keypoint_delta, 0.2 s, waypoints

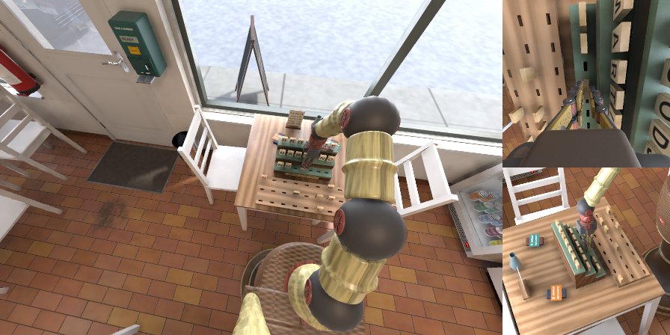R 311 906 551, 0 100 -1, 17 1 99, 11. Base. Camera 1757, 0 86 50, 100 0 0

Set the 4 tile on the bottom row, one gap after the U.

R500506500502500511498499490 B500500500
